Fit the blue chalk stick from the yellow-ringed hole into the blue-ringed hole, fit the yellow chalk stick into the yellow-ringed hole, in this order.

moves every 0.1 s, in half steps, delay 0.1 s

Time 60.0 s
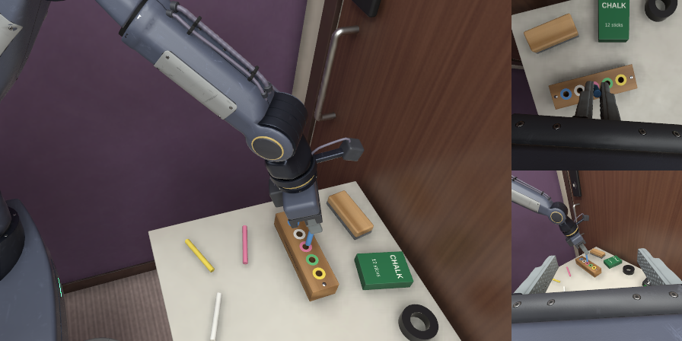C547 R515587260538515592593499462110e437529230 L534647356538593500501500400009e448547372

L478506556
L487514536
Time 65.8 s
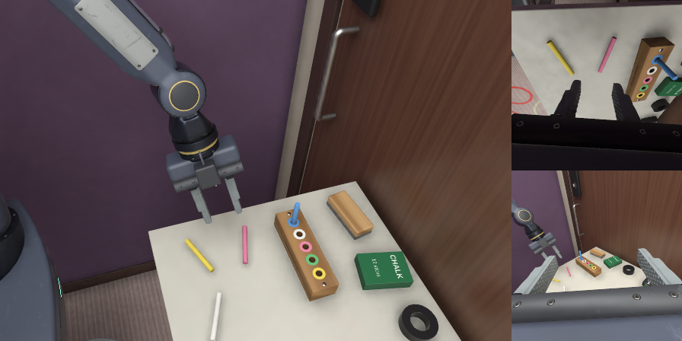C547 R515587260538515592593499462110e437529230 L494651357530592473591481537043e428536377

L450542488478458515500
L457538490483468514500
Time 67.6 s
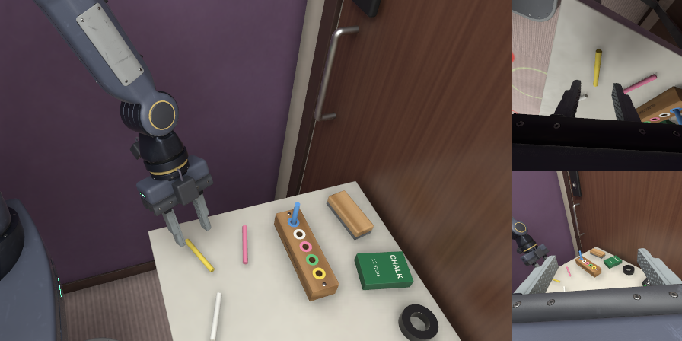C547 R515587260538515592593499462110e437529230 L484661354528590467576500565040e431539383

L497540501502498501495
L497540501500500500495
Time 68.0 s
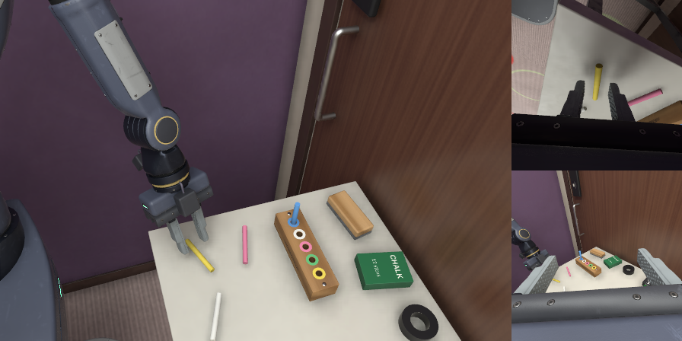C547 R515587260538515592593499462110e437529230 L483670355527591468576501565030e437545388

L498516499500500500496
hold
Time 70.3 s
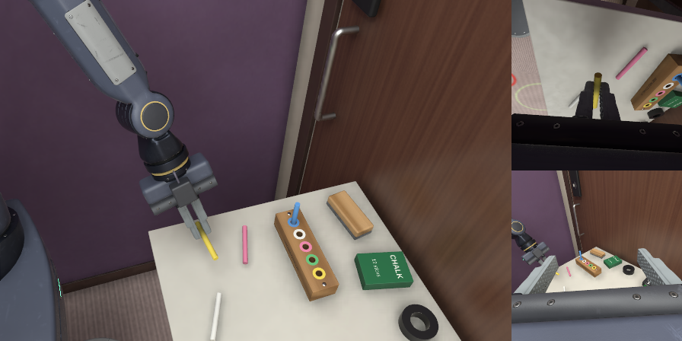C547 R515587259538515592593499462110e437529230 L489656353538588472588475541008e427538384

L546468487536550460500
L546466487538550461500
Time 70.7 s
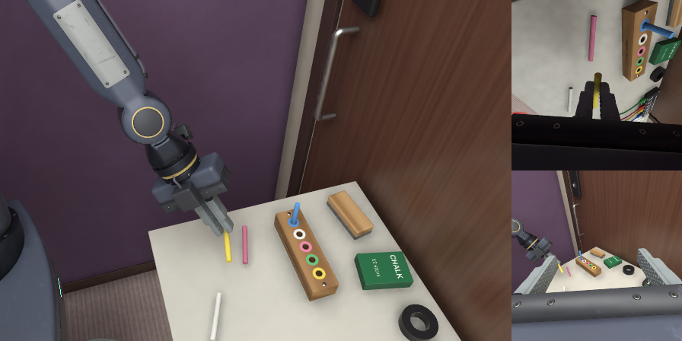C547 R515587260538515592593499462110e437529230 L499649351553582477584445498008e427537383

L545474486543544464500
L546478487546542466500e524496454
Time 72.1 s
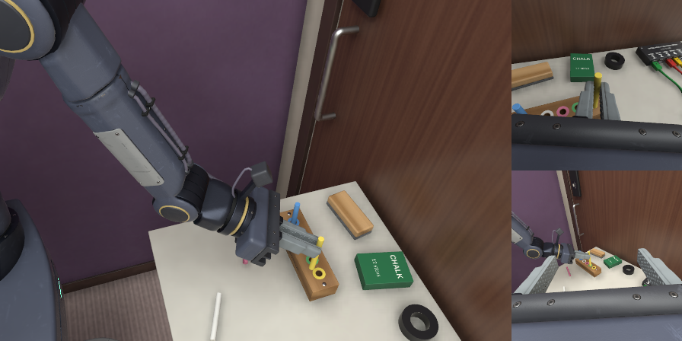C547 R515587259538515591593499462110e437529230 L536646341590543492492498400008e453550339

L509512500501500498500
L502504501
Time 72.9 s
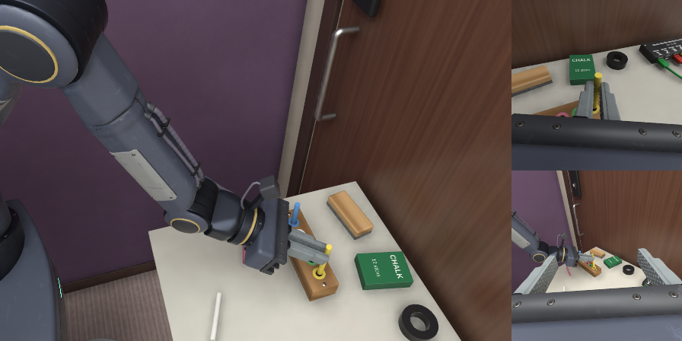C547 R515587259538515592593499462110e437529230 L538649340590542493492500400008e455552338

L498504503
hold
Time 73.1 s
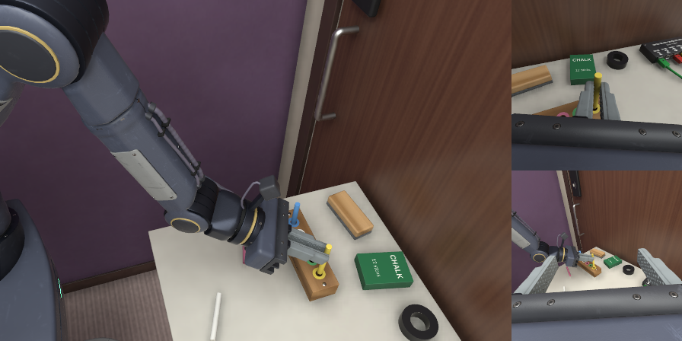C547 R515587259538515592593499462110e437529230 L538650341590542493492500400008e456553338

L496502503
L497504501
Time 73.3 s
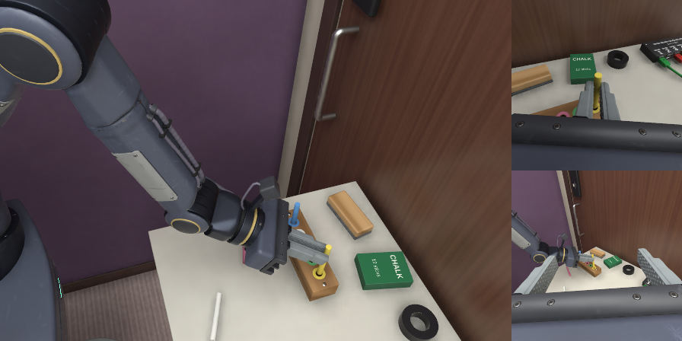C547 R515587259538515592593499462110e437529230 L538650341590542493492500400008e456553338

L497506501
L499508502
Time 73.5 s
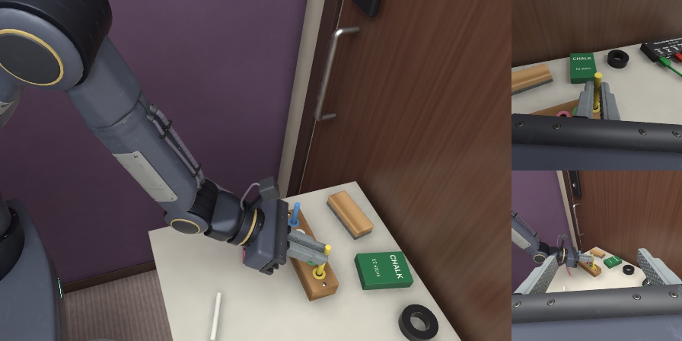C547 R515587259538515592593499462110e437529230 L538650341590542493492500400008e456553338

L499510502
L497514501
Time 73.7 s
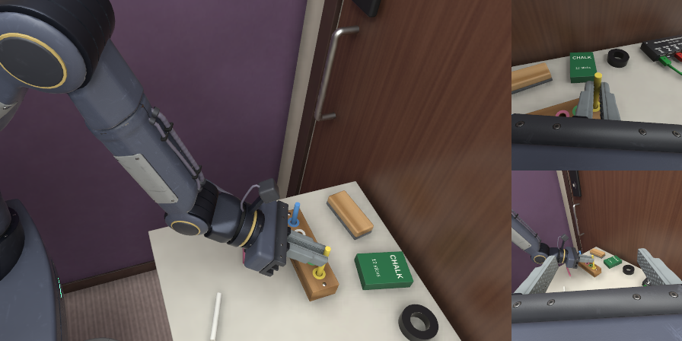C547 R515587259538515592593499462110e437529230 L538651341590542493492500400008e457554338

L497516501
L497516501
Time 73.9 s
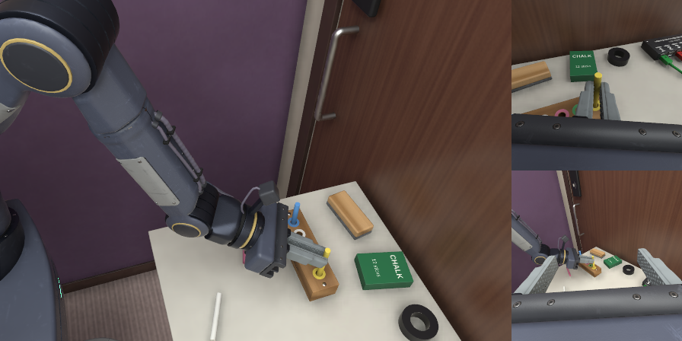C547 R515587259538515592593499462110e437529230 L538653341590542493492500400008e458556338

L497514501
L497512501
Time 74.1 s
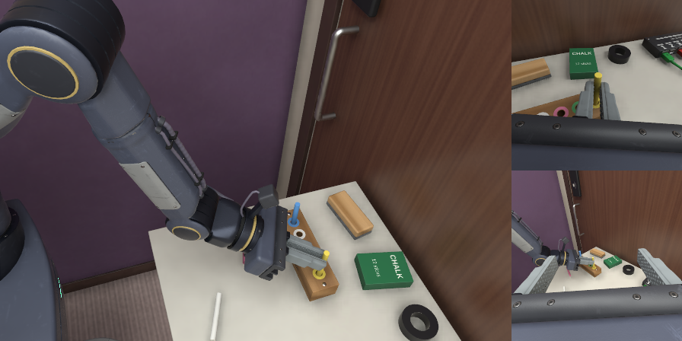C547 R515587259538515592593499462110e437529230 L538655341590542493492500400008e459557338

L499508502
L499504502
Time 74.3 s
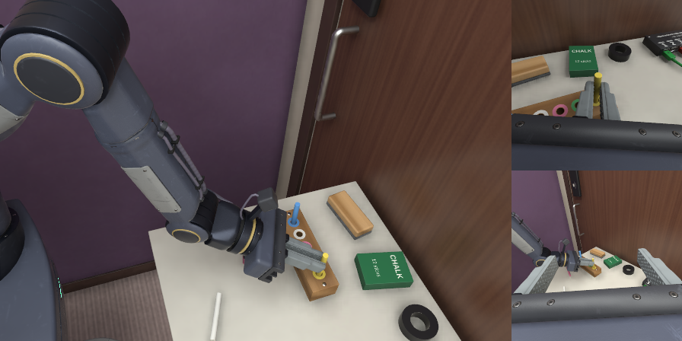C547 R515587259538515592593499462110e437529230 L538657341590542493492500400008e460558338

L497502501
hold
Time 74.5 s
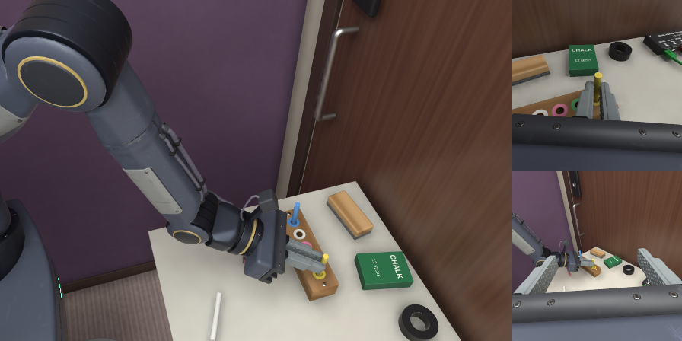C547 R515587259538515592593499462110e437529230 L538657341590542493492500400008e460558338

hold
L497500501500500500516
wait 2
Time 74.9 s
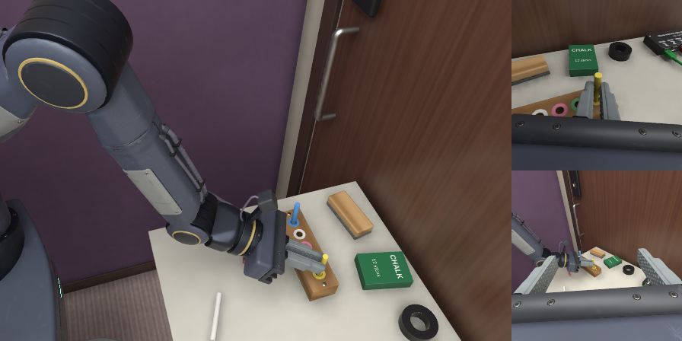C547 R515587259538515592593499462110e437529230 L538657341590542493492500400008e460558337

hold
hold
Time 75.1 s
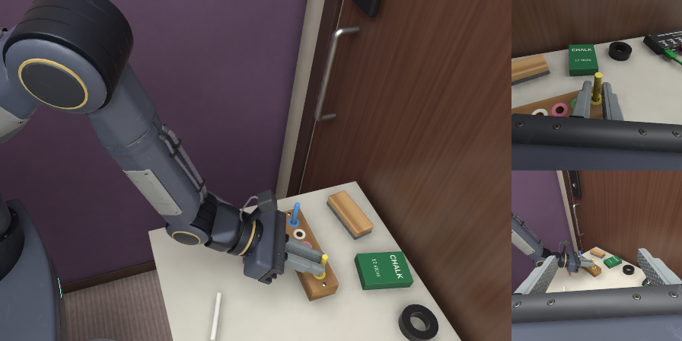C547 R515587259538515592593499462110e437529230 L538657341590542493492500400024e460559337

hold
L492492502
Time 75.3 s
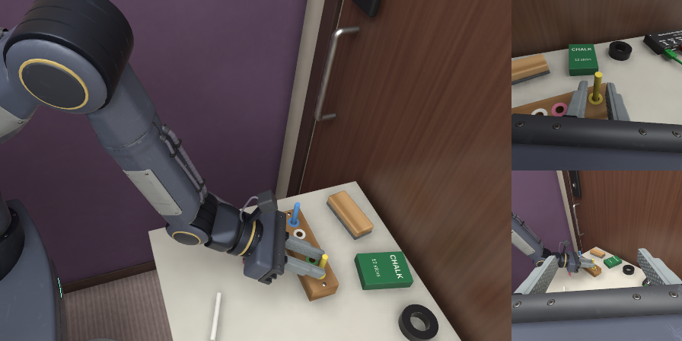C547 R515587259538515592593499462110e437529230 L538657341590542493492500400024e460559337

L477484503e487484495
L463472505501500503500
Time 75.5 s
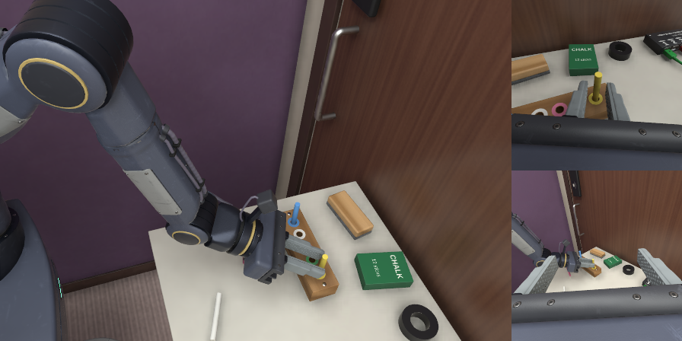C547 R515587259538515592593499462110e437529230 L538657341590542493492500400024e460558338

L450460504502500505503
L444452506501500514509
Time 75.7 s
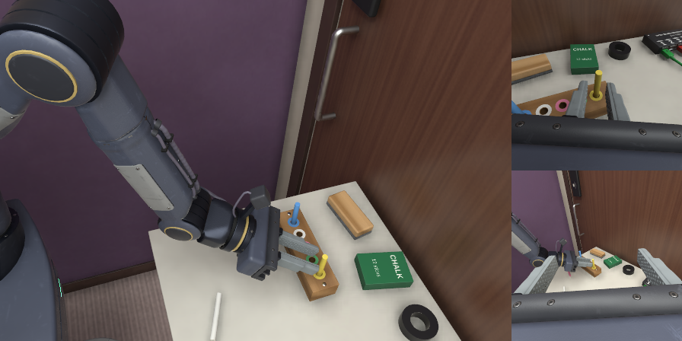C547 R515587259538514592593499462110e437529230 L533653341590543493492500400024e455552338

L439446507502500524500
L439446507503500531516
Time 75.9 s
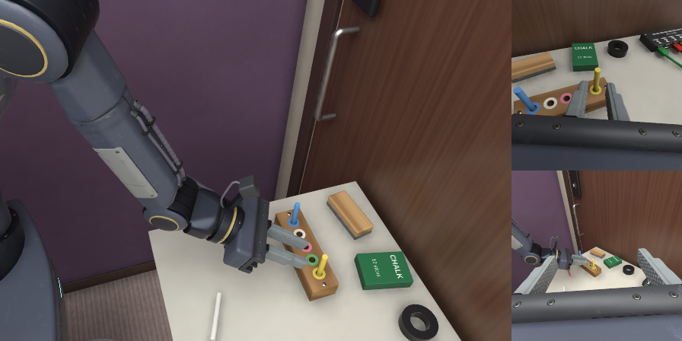C547 R515587259538514592593499462110e437529230 L527648342587549493492500400024e447544340

L437444506502500533500
L444450506501500530508
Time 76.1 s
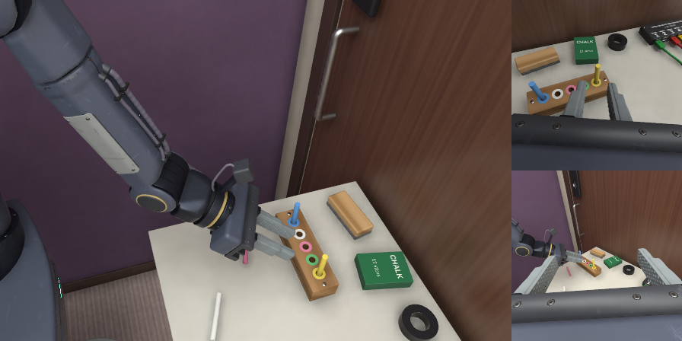C547 R515587259538514592593499462110e437529230 L522644342583556493492501400036e442540342

L454460504502500526500
L471476502502500517500
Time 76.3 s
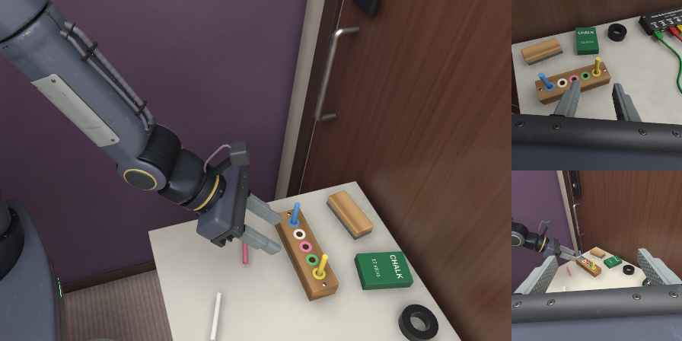C547 R515587259538514592593499462110e437529230 L516639343576565494492500400044e432533347

L487488502
hold
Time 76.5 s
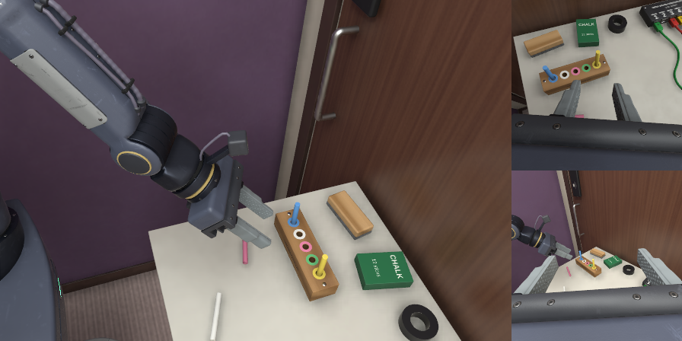C547 R515587260538514592593499462110e437529230 L513636343571570494491500400044e426531348

hold
hold
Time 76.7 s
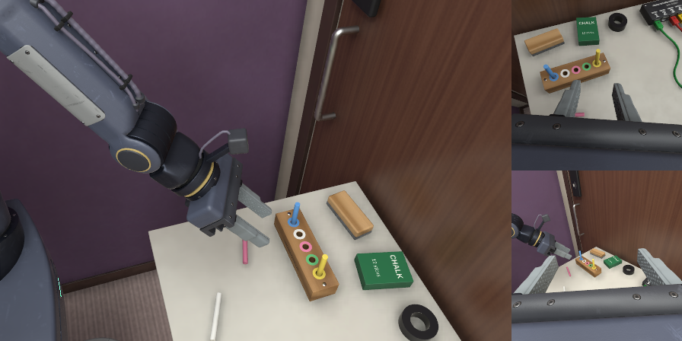C547 R515587260538515592593499462110e437529230 L513636343571571494491500400044e426531349

L497498501
hold
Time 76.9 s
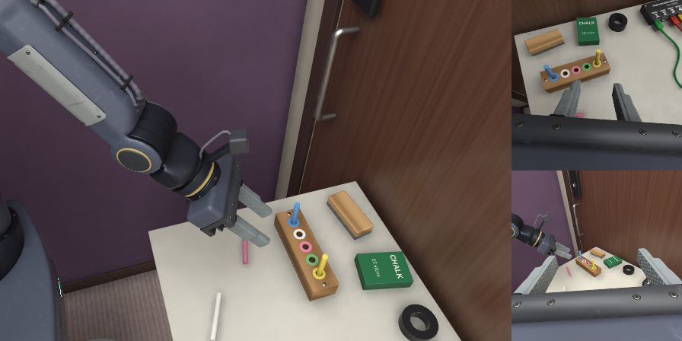C547 R515587260538515592593499462110e437529230 L513636343571571494492500400044e426531349

hold
hold
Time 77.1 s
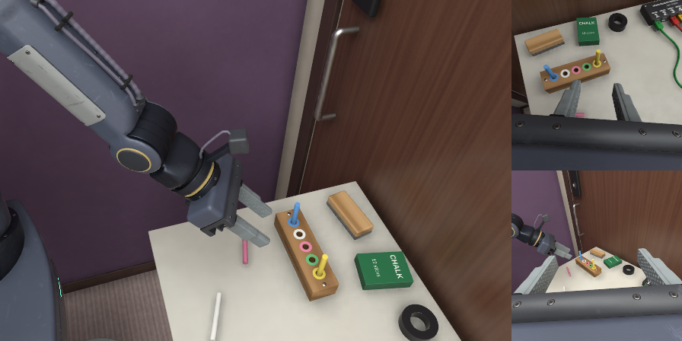C547 R515587260538515592593499462110e437529230 L513636343571571494492500400044e426531348

hold
hold
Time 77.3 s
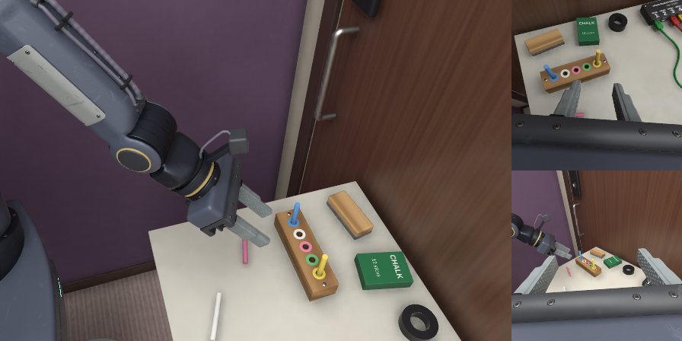C547 R515587260538515592593499462110e437529230 L513636343571571494492500400044e426531348

done
